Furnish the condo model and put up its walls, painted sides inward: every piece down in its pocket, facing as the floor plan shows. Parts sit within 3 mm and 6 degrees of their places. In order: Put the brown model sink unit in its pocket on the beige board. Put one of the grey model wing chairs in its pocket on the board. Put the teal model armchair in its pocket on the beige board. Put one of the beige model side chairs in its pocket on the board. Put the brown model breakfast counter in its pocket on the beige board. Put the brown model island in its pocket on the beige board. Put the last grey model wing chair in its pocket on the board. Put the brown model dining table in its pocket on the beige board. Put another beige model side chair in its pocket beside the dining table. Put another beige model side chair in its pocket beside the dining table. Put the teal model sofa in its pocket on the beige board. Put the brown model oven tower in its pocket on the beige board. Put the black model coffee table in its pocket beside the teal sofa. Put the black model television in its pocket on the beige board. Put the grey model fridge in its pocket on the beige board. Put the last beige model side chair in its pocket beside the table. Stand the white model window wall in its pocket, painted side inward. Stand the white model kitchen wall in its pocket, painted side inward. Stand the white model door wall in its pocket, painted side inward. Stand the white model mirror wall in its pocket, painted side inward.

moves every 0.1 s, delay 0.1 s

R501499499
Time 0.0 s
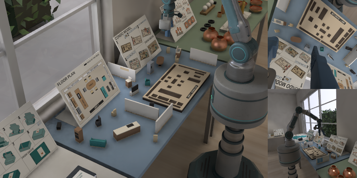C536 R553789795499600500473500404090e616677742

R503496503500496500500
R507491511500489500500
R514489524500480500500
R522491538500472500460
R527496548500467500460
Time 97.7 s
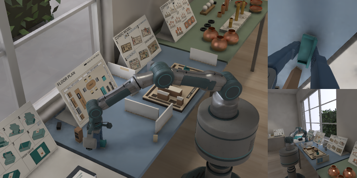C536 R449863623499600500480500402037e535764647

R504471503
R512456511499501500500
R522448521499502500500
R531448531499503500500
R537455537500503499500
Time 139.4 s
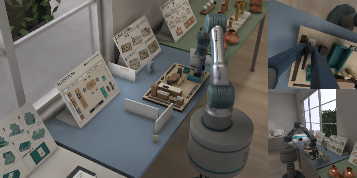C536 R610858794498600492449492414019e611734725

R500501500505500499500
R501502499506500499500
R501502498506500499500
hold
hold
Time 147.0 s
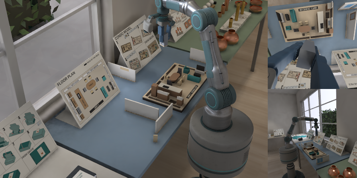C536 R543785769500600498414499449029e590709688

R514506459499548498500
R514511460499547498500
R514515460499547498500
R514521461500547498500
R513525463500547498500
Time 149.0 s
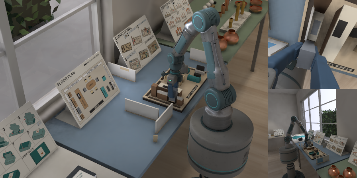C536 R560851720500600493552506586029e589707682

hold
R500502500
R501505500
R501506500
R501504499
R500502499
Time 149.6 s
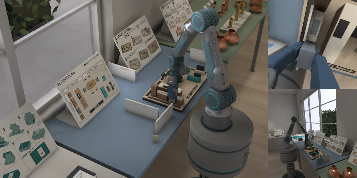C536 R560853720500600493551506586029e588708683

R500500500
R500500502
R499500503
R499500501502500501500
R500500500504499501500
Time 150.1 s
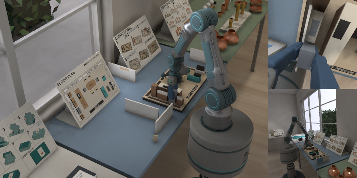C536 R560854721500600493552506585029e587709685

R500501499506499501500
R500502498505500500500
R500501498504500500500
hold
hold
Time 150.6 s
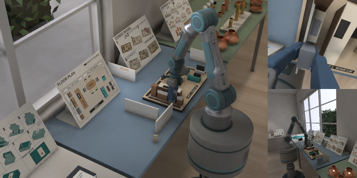C536 R560855721500600501551500586029e587708683

R501500499499500500510
R501500499500500500508
hold
hold
R500499499
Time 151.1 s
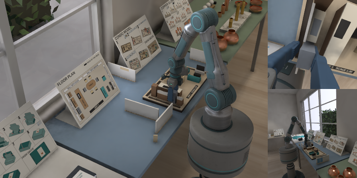C536 R560855721499600500551500586039e587708683

R500496500
R501492501
R502483500
R501472500
R500456499
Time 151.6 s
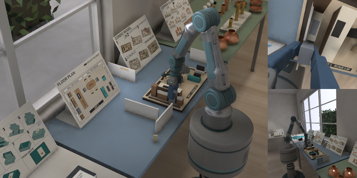C536 R560850721500600500551500586037e589707680

R500445499500498500500
R499447496500485500500
R497455493500470499500
R494466488499460499500
R492473483499456499500
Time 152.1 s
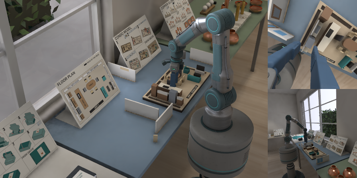C536 R559828720499600501531499595037e602700662

R491480479499454500500
R490484477500454500500
R489488475500455500500
R489491473499455500497
R490494472499455500500
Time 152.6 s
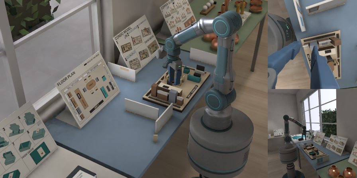C536 R553817708500600501444499583037e608699652

R490496471499455500500
R490497470499455500500
R490499470498455500500
R490500470498455501500
R490502469499455501500
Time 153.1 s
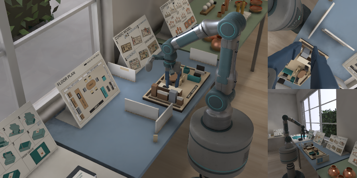C536 R548816692501600501401500513034e612699648

R491503468499455500500
R491503468499455500500
R491504469499455500500
R491506468499455500500
R490507467498455500500
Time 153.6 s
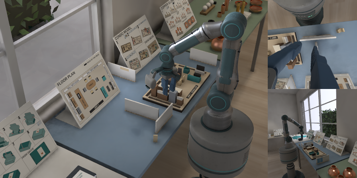C536 R542818676500600502424501435034e615699647

R490508467498455500500
R491509467499455500500
R492510467499455500500
R492512467498455500500
R492514467498455500500
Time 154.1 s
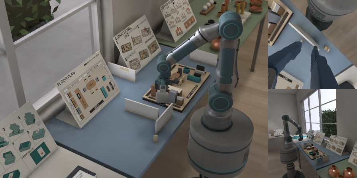C536 R537822659500600501498501400034e611699648

R491516466499455500500
R491518466499455500500
R492521467499455500500
R493525469499455500500
R494531472499455500500
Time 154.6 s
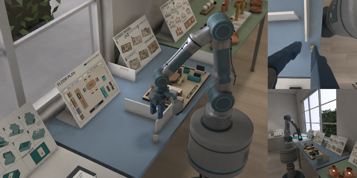C536 R532832642500600501573501431034e599699647

R495535477499458500500
R497533485499467500500
R499526493499477500500
R501515498499488500500
hold
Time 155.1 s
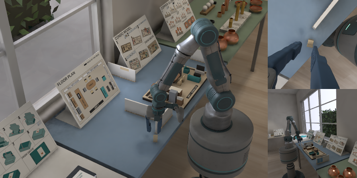C536 R530848633500600501599500486034e581704642

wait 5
R501499501
hold
hold
hold
R504504500499499500500
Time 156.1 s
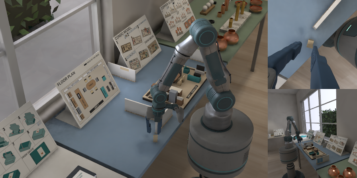C536 R530849633500600500599500487034e579704642

R505511500499498501500
R504520500
R502526500500499500500
R500525500
R499519500500500500483
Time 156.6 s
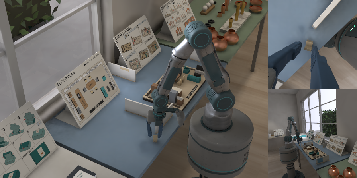C536 R531857633500600500599500489034e572707641

R500510500
hold
hold
R501496501
R501485501500502500494
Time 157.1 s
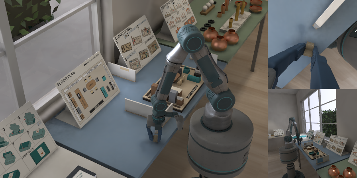C536 R530863633500600500599500489023e565710640

R501471503500504500500
R503454509500508500500
R504442516499512500500
R505439527499515500500
R506443536500517499500
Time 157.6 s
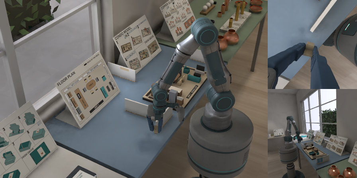C536 R531848635500600499598500480022e585702645

R508449545500519498500
R509455552500520499500
R510462558500520499500
R511468561501521498500
R511474563501522498500
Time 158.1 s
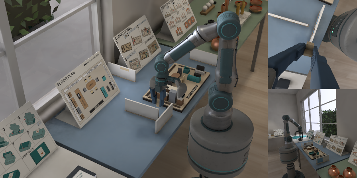C536 R535819660499600496585498447022e610699649

R511479565501522498500
R511483567501522498500
R512487568501522497500
R512492568501523497500
R512496568501523498500
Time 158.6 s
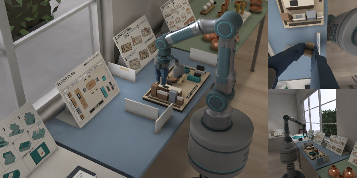C536 R540809695501600494557495418022e608699651

R512500568501523498500
R512503568501522497500
R512508568501522497500
R512512568501522498500
R512517566501522498500
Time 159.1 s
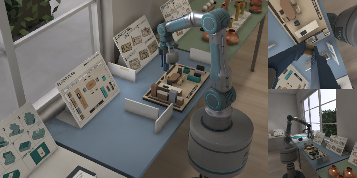C536 R546809730502600492519492402022e596702668

R511522564501522497500
R510528562501521497500
R510533559501521498500
R510541554501520498500
R509547547502519498500
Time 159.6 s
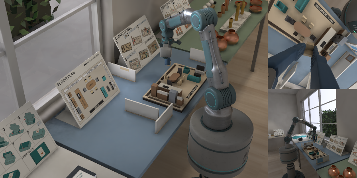C536 R552822764503599490480491403022e588713695

R506555538502517498500
R505557527501515498500
R503550515501511499500
R502537506502508499500
R501519501
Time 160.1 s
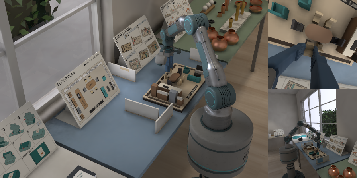C536 R555849782503599489452492413022e583730716

R500506499
hold
hold
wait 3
R500499498
hold
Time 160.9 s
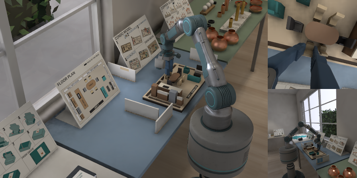C536 R555854782503599490449493414022e582733718

R500498498
hold
hold
R500502499500500501500
R500506498
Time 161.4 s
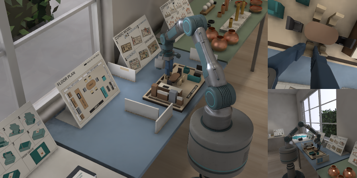C536 R555854782503599490449493414022e582732718

R501506498
R501503499
R501501499
R500501500
R499500502
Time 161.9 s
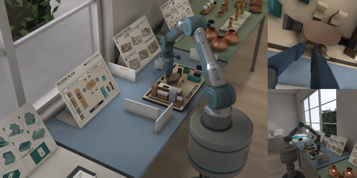C536 R555857782503599490449493414022e582734719

R499499503
R500500501503500501500
R500501499506500502500
R500502497507500503500
R500502497506500503500
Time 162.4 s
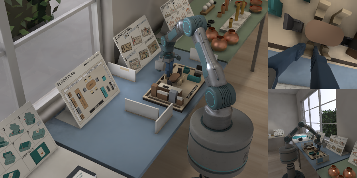C536 R555857783502600494449495414022e582733719

R500501498504500502500
R500499498
hold
hold
R500499498500500500510
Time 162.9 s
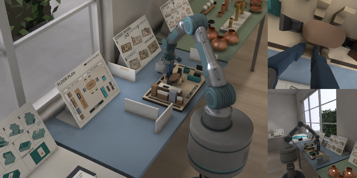C536 R555858782499600500449499414022e583731717

R500499498500500500508
hold
hold
R500497499
R500494498
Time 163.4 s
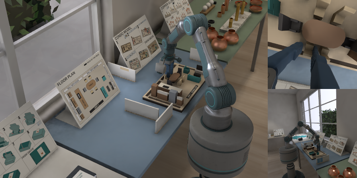C536 R555859782499600500449499414030e583731717

R500487498
R500477498
R501463499
R502447501
R508438505
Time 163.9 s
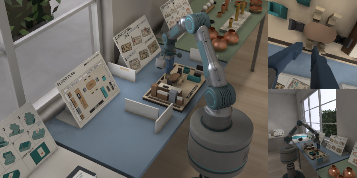C536 R555847782499600500449499414030e585726713

R515437511
R525442519
R534449525500501499500
R541459531500501499489
R545467535
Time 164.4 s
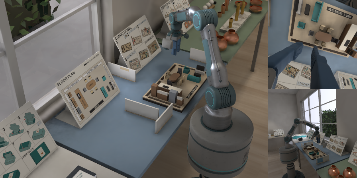C536 R567817791499600500449500414030e593719706

R549477538499501500500
R552485539
R554493540500501499500
R554500540
R552509540501501499500
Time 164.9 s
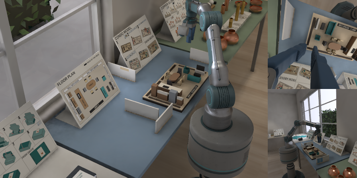C536 R593808812499600499448499415019e603726717

R551517539
R549525537
R546534534
R538543528501501499500
R529552522
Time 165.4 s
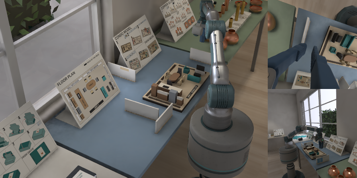C536 R618820832499600499447499415019e614748736

R519550514
R511542506
R504526501
hold
R500501499
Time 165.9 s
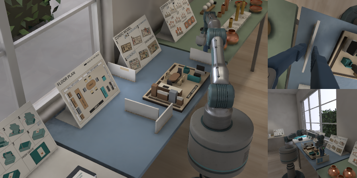C536 R625841837500600500447500415019e619764743

hold
hold
hold
hold
R500498497
hold
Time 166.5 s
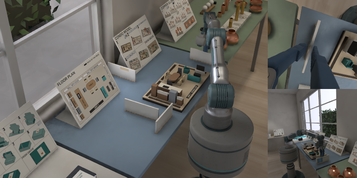C536 R625841837500600500447500415019e619764743

hold
hold
R500508498500500501500
R500518498
R501525499
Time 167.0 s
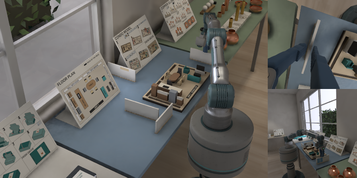C536 R625844837499600500447499416019e619764743

R501523500500500500481
R501513500
R500503499
R500498498
hold
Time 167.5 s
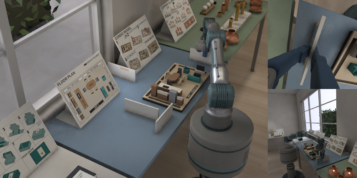C536 R626852838499600499446499416007e619769745

hold
R500496498500501500500
R500487498500505500500
R499477497500512500500
R497469495499525500500
R494466493498537500500
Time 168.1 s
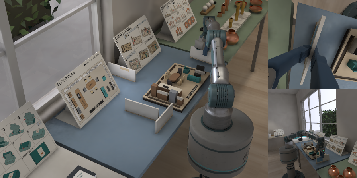C536 R625847838499600499439499420007e619767744

R491468490498542500500
R489473488498544499500
R487478486497544499500
R486482486497544499500
R485486485497544498500
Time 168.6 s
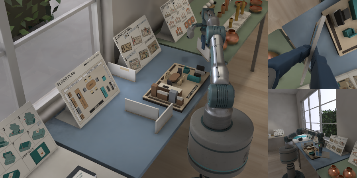C536 R620833833498600496401498484007e616759741

R485488484497545498500
R484491484497544498500
R484492484497544497500
R483495483497544496500
R483497483497544496500
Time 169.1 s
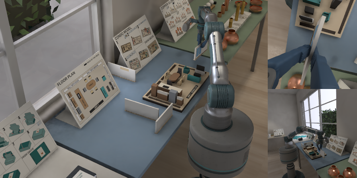C536 R612828826497600491421503561007e613750737

R484501483496544496500
R484504484496544496500
R483508485496544495500
R484510485497544494500
R487517486497543494500
